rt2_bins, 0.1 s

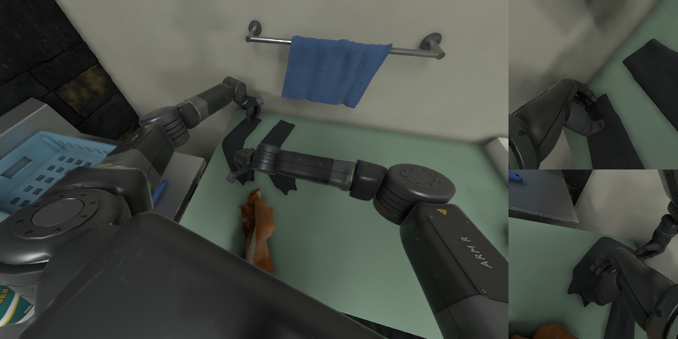R 379 234 24, 3 4 -100, 50 86 5, 39, tips 15 20 124, 21 74 125, 4 74 125, -12 75 122, -28 77 109. L 672 338 23, -4 0 -100, -99 11 3, 40, tips 15 -19 125, 21 -74 125, 4 -74 125, -13 -75 122, -28 -77 109. Base. Head 26 54. Camera 76 34 577, 49 25 -83, 43 -90 -1

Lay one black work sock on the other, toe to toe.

0 128 128 126 128 128 128 150 128 128 128 128 128 128 128 128 128 128 128 128 128 128 128 128 128 126 128 128 128 148 128 128 128 128 128 128 128 128 128 128 128 128 128 128 128 128 128 128 128 128
